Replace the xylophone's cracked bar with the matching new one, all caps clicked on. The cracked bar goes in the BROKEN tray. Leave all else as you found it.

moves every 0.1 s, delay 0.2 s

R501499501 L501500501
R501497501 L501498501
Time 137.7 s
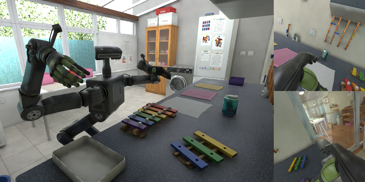C516 R455519375583554512517495402096t515488623i521606624m504606625r487607622l472604602e379564406 L540544493514550414403522498096t515512623i521394624m504394625r487393622l472396602e542566590

R501492501e500493500 L501493501e500493499
R502486501e500486500 L501486500e500486499
R502480501e501481499 L501480501e500481499
R501475501e502478498 L502477501e500478498
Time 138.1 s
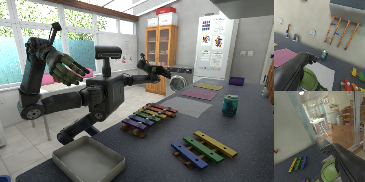C516 R455516376583554512517495402096t515488623i521606624m504606625r487607622l472604602e379561406 L540541493514550414403523498096t515512623i521394624m504394625r487393622l472396602e542563590

R501474501e502475499 L502474501e501476498
R501477501e500478500 L501477500e500477499
R501482500e500483500 L501483501e500482500
R501480500e500481500 L501481501e500481499
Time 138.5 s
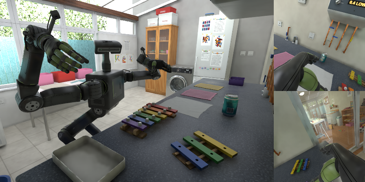C516 R455505376583554512517495402096t515488623i521606624m504606625r487607622l472604602e379551405 L540530493514550414403523498096t515512623i521394624m504394625r487393622l472396602e542553590

R502480501e500481500 L501481501e500481500
R502481501e500482500 L501483501e500482500
R501481501e500482500 L501482501e500481500
R501480501e499481500 L501480501e500480499
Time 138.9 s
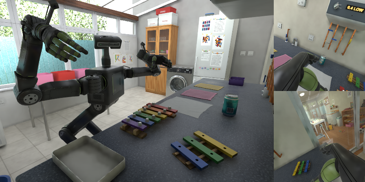C516 R455498375583554512517495402096t515488623i521606624m504606625r487607622l472604602e379543405 L540523493514550414403523498096t515512623i521394624m504394625r487393622l472396602e542545590

R501478501e500479500 L501478501e500479499
R501480501e500481500 L501481501e500481499
R501480501e500481500 L501481501e500481499
R501480501e500481500 L501480501e500480499
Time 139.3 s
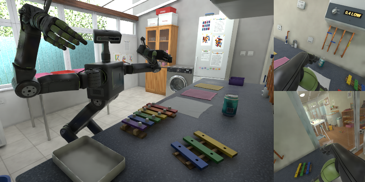C516 R455489375583554512517495402096t515488623i521606624m504606625r487607622l472604602e379534405 L540514493514550414403523498096t515512623i521394624m504394625r487393622l472396602e542536590

R501482501e498482501 L501483501e500481500
R501488502e497487503 L500489501e500486501
hold
L501499501
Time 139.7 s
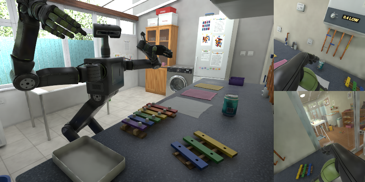C516 R455483375583554512517496402096t515488623i521606624m504606625r487607622l472604602e379527406 L540507493514550414403523498096t515512623i521394624m504394625r487393622l472396602e542529590

hold
hold
R501498501
B500500499
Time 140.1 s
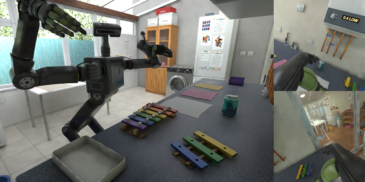C516 R455482375583554512517495402096t515488623i521606624m504606625r487607622l472604602e378527406 L540507493514550414403523498096t515512623i521394624m504394625r487393622l472396602e542529590

B502498490
B505495474
B507492457
B509490444
B510488436
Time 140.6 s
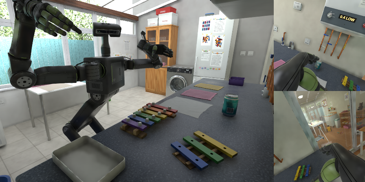C516 R446482373584554506510495401096t515488623i521606624m504606625r487607622l472604602e372527408 L539507484508550414403523505096t515512623i521394624m504394625r487393622l472396602e548529580

B511487432
B511487434
B510489442
B507492454
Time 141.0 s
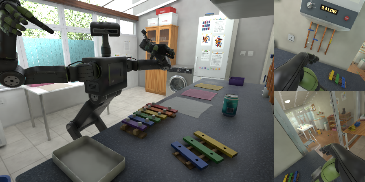C516 R419482367584554490491496401096t515488623i521606624m504606625r487607622l472604602e354527417 L533507458490550414405523524096t515512623i521394624m504394625r487393622l472396602e561529551

B504495470
B502497487
hold
hold
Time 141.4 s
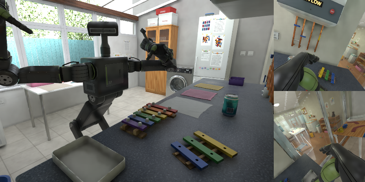C516 R406482367582554481481495402096t515488623i521606624m504606625r487607622l472604602e346527423 L528507446482550415408523533096t515512623i521394624m504394625r487393622l472396602e565529536

hold
hold
hold
Li499500500m500505500r500501500
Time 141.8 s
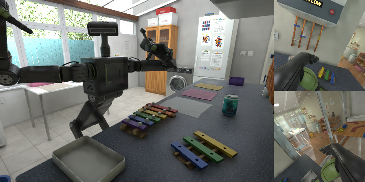C516 R406482367582554482481495402096t515488623i521606624m504606625r487607622l472604602e346527423 L528507447482550415408523533096t515512623i521394624m504394625r487393622l472396602e565529537

Li497500500m500529496r500518501l500505503
Li496500500m501553477r501547490l503533506
Li495500500m502552460r502562461l507560489
Lm502531456r502544450l507557460
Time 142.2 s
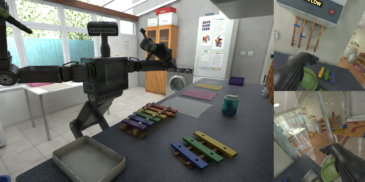C516 R406482367582554482481495402096t515488623i521606624m504606625r487607622l472604602e346527423 L528507447482550415408523533081t515512623i518395624m505437612r488429618l474418609e565529536

Lm501511472r502517458l502529455
Lr501502480
Lm500500496l500499489
Ll501500495
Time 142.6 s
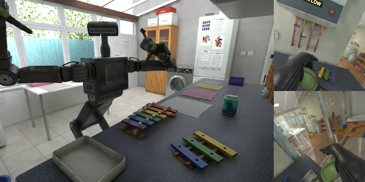C516 R406482367582554482481495402096t515488623i521606624m504606625r487607622l472604602e346527423 L528507447482550415408523533071t515512623i515395624m506457576r490459569l478461564e565529536

Lm500500499r500500499l501500497
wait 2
Rt511507502i500505498m500502500
Rt543532499i502515493m500510498r499506498l499501499
Rt559563483i504530481m500524494r498514495l496506496
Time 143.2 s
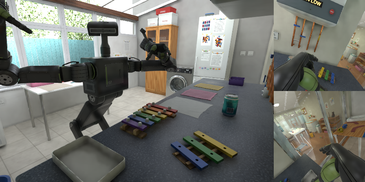C516 R406482367582554482481495402096t515488623i521606624m504606625r487607622l472604602e346527423 L528507447482550415408523533072t515512623i515395624m506457574r490460566l479461560e565529536

Rt544585463i505529479m500538483r497528485l492513490
Rt500586453i504523479m500534480r496529480l491515487
Rt483555467i502510489m501517488r497520484l492512488
Rt483524486i501503496m501508492r498507494l495507492
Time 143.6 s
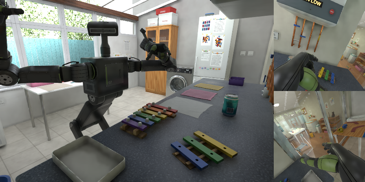C516 R406482367582554482481495402061t580562599i525636605m504639614r485629612l466612597e346527423 L528507447482550415408523533072t515512623i515395624m506457574r490460566l479461560e565529536

Rt491505499i498495505m500499501
Rt495491507i492470521m499473516r500486511l499500499
Rt490476512i491437526m499419514r504435517l503469514
Rt481463509i494427516m502401476r507405487l512431503
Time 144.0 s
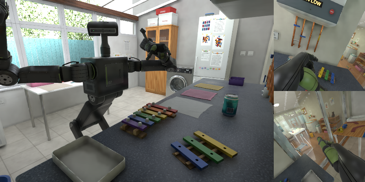C516 R406482367582554482481495402027t560600578i525636606m504649606r482641602l461619590e346527423 L528507447482550415408523533072t515512623i515395624m506457574r490460566l479461560e565529536

Rt469456497i498445503m503428455r506421453l516426472
Rt475468493r504464450l511455456
Rt485481494i500490498l507487470
Rt493493498i500497499m500499493r500500492l503500488
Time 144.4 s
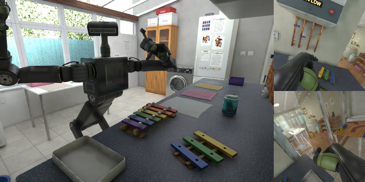C516 R406482367582554482481495402000t533558586i517556627m506546586r490541581l473542582e346527423 L528507447482550415408523533072t515512623i515395624m506457574r490460566l479461560e565529536

Rt497498499i500497499l501500496
Rt498497499i500496499
Rt498498499i500498499
Rl500500499
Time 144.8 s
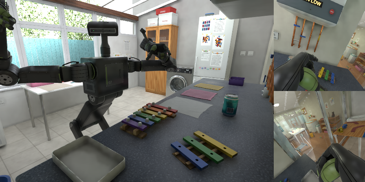C516 R406482367582554482481495402000t523546581i517550625m506544575r490540566l478539561e346527423 L528507447482550415408523533072t515512623i515395624m506457574r490460566l479461560e565529536

hold
hold
hold
R503500501500499501500
R509502499498497503500
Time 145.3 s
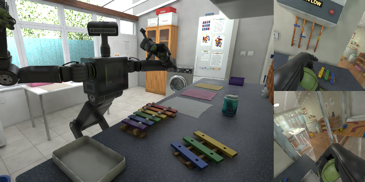C516 R406482367582554482481495402000t521544580i517548624m506544575r490540566l478539560e346527423 L528507447482550415408523533072t515512623i515395624m506457574r490460566l479461560e565529536

R520505496496492506500
R533510493494486509500e507497487
R546516492492481512500e510498482
R556521493489477514500e513499478
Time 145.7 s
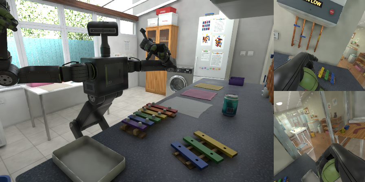C516 R412484366580558486490490401000t521544580i517548624m506544575r490540566l478539560e348526419 L528507447482550415408523533072t515512623i515395624m506457574r490460566l479461560e565529536

R564526496486473515500e517499474
R570532501484469515500e520500472
R574537508483466515500e523500471
R576541514481464513500
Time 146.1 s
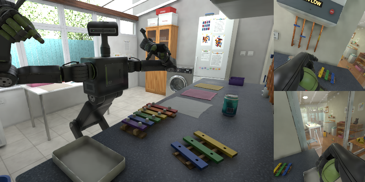C516 R436495364568573502529475408000t521544580i517548624m506544575r490540566l478539560e355526408 L528507447482550415408523533072t515512623i515395624m506457574r490460566l479461560e565529536

R574544521481463509500
R570545528481463506500
R564545534482465503500
R557544537483467501500
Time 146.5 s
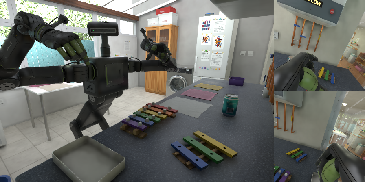C516 R467515371550586512576464446000t521544580i517548624m506544575r490540566l478539560e367527395 L528507446482550415408522533072t515512623i515395624m506457574r490460566l479461560e565529536

R548540539485470498500
R541535539487473497500
R532529535489478496500
R524523530492483496500
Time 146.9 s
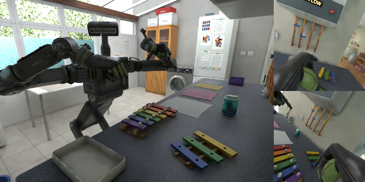C516 R492535388543589512590456501000t521544580i517548624m506544575r490540566l478539560e380531387 L528507446482550415408522533072t515512623i515395624m506457574r490460566l479461560e565529536

R517517524494487496500
R509510515497492497500
R504504508
hold
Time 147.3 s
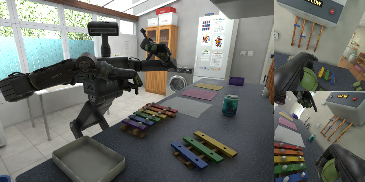C516 R501543398545588513585453523000t521544580i517548624m506544575r490540566l478539560e387535384 L528507446482550415408522533072t515512623i515395624m506457574r490460566l479461560e565529536

R500498502499500500500
hold
Re496488500
hold
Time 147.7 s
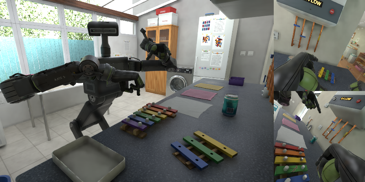C516 R501543399545588513585453524000t521544580i517548624m506544575r490540566l478539560e387535383 L528507446482550415408522533072t515512623i515395624m506457574r490460566l479461560e565529536

hold
hold
hold
hold
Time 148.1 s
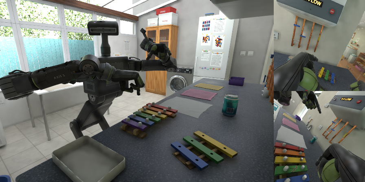C516 R501543399545588513585453524000t521544580i517548624m506544575r490540566l478539560e386532384 L528508446482550415408522533072t515512623i515395624m506457574r490460566l479461560e565529536

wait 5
R499508501 L497505498503501498500t500491502i500515502
R499517502 L494512494507502496500t500488501i500517498
R499525502 L490519489510504495500t500488501i500515496
R500529502 L488524486513504494500t500491498i501513484
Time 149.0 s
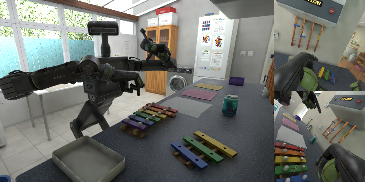C516 R501546399545588513585453524000t521544580i517548624m506544575r490540566l478539560e385533384 L527509446482553417409523534062t515507624i515403625m506457574r490460566l479461560e564528534

R500527502 L486527485515505493500t500490492i501511485
R499523502 L485528484515505492500t500488485i501510489
R499518502 L486528484515505492500t500489484i501510496
R499513502 L486528484515505492500t501489489i501506499
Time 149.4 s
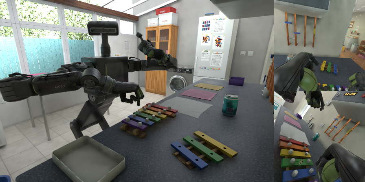C516 R501558399545588513585453524000t521544580i517548624m506544575r490540566l478539560e384534385 L522521439483570431414524545038t516492620i516423609m506457574r490460566l479461560e563526525

R500506501 L486528484515505492500t501489495i500505500
R500501501 L485528484515505492500t501492499i500501500
L485528484515505492500t500496499i501508498m500500499r500500499l500500499e489494473
L485529483515505492500t500502500i500502500m500500501r500500499l501500500e486494471
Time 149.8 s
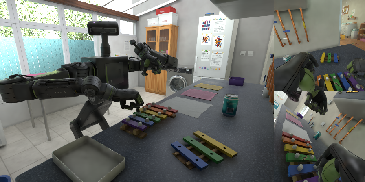C516 R501563399545588513585453524000t521544580i517548624m506544575r490540566l478539560e384535385 L516536431489587452421522558018t517477606i517431608m506457574r490460566l479461560e559525513

L485529483515505492500t500498500m500500501r500501500l500500501e485496471
L485529484515505493500t501496499i501504499m501500500r500500499l501500500e483497471
L486530485514505493500t501486495i502513494m500500497r500500497l500500498
L487529485513505493500t501499500i500499500m500499500r500500501l500500499
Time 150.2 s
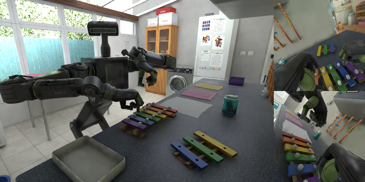C516 R501563399545588513585453524000t521544580i517548624m506544575r490540566l478539560e384536385 L510548425496596471428517567016t517476606i517433607m506457575r490460566l479461560e552523500

L489528487511504494500m500500501r500500501l500500501
L491526491509503495500t500506503r500500502
L495522495505502497500
L498516499
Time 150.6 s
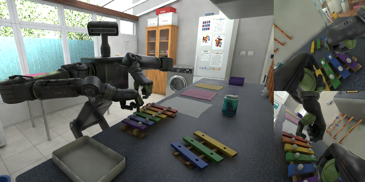C516 R501563399545588513585453524000t521544580i517548624m506544575r490540566l478539560e384536385 L505561419504599490434510574011t518472606i518434607m506456574r490460566l479461559e545525490

L499508501500500500500
hold
hold
hold
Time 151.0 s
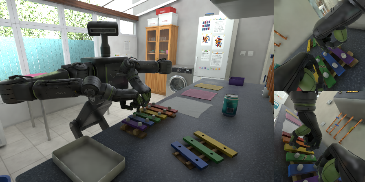C516 R501563399545588513585453524000t521544580i517548624m506544575r490540566l478539560e384536385 L504567418506600494435508575014t518474607i517433607m507457574r490460566l479461560e544527489

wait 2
R500498503 L500498503
hold
L500498502
hold
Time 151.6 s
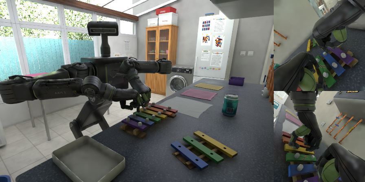C516 R501563399545588513585453524000t521544580i517548624m506544575r490540566l478539560e384536385 L504567418506600494435509575014t518474607i517433607m507457574r490460566l479461560e544527489

hold
R504508505
R507518508501499500500 L500500502
R506522507e505505498 L500506501
R503521504e502503499 L499512500
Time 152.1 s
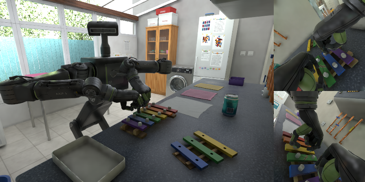C516 R502567401545588514585453524000t521544580i517548624m506544575r490540566l478539560e385537385 L504567418506600494435509575014t518474607i517433607m507457574r490460566l479461560e544527489

R501516502e500503500 L498515500
R499512502e500502500 L498516501499499500500
R499512502i499504501 L499513501
R500516502 L500511501
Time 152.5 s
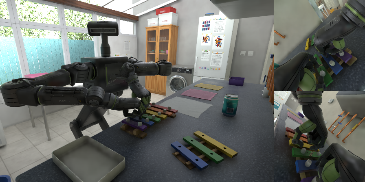C516 R503573401546588514584452524000t521544580i517549624m506544575r490540566l478539560e386538384 L504573418506600493434509575014t518474607i517433607m507457574r490460566l479461560e544530489

R500517501i499503501 L502506500
Ri501497499
Ri501495499
R503516502i501494498 L503500499501500501500
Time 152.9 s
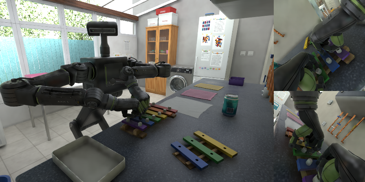C516 R502573401548587514583450524000t521544580i517552625m506544575r490540566l478539560e385538385 L503576418506600493434509575014t518474607i517433607m507457574r490460566l479461560e544532489

Ri501494498 Lt499500500
Ri501496498
Ri501495498
hold
